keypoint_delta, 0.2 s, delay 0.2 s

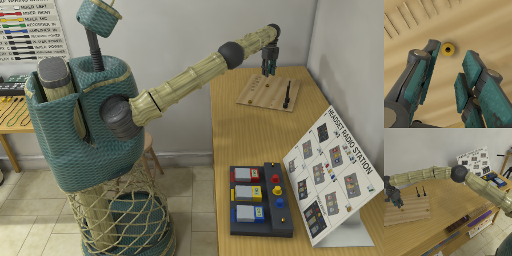R 398 802 1683, 0 100 0, 91 0 42, 30. Base. Camera 901, -3 57 82, 100 5 0

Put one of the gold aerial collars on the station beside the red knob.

R500506500500499500500499500 B500500500
